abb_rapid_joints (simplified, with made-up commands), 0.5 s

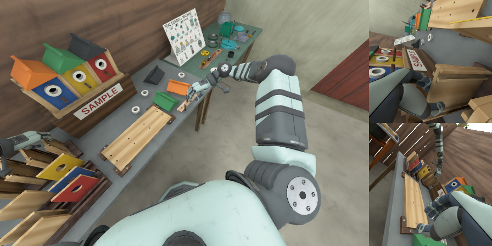R joints 112 33 1 65 -70 -51 -61, 523 -229 958, 1 34 -94, 2 94 34, 24, tips 13 21 104, 18 58 106, 3 58 105, -10 58 102. L joints 129 60 8 72 -3 -34 -117, 554 504 918, 36 23 -91, -55 84 0, 28, tips 12 -19 104, 20 -59 106, 5 -59 105, -9 -33 56. Torso joints 726. Base. Camera 117 -24 1446, 49 -19 -85, -35 -94 0
T_ROB_R: MoveAbsJ [112.4,32.5,1.3,64.6,-70.1,-50.7,-60.6], v10, fine, tool0;
T_ROB_R: g_MoveTo 23.9;
T_ROB_R: Set_thumb [12.9,21.1,104.5];
T_ROB_R: Set_index [17.6,57.5,105.5];
T_ROB_R: Set_middle [3.4,57.6,105.5];
T_ROB_R: Set_ring [-10.4,57.7,102.3];
T_ROB_L: MoveAbsJ [129.2,60.4,8.1,71.9,-2.6,-33.6,-116.9], v10, fine, tool0;
T_ROB_L: g_MoveTo 27.7;
T_ROB_L: Set_thumb [12.5,-19.0,104.2];
T_ROB_L: Set_index [19.6,-59.4,105.5];
T_ROB_L: Set_middle [5.2,-59.3,105.3];
T_ROB_L: Set_ring [-8.7,-33.3,55.7];
Set_torso [725.6];
Set_base [0.0,0.0,0.0];

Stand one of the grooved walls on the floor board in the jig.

T_ROB_R: g_MoveTo 24.3;
T_ROB_R: Set_thumb [12.8,20.2,104.5];
T_ROB_R: Set_index [17.6,57.6,105.4];
T_ROB_R: Set_middle [3.4,57.4,105.3];
T_ROB_R: Set_ring [-10.4,57.6,102.3];
T_ROB_L: MoveAbsJ [129.3,60.5,8.1,72.0,-2.6,-33.6,-116.9], v10, fine, tool0;
T_ROB_L: g_MoveTo 2.7;
T_ROB_L: Set_thumb [13.6,-35.5,103.2];
T_ROB_L: Set_index [18.1,-50.3,104.6];
T_ROB_L: Set_middle [3.6,-49.1,103.7];
T_ROB_L: Set_ring [-8.7,-32.1,49.4];
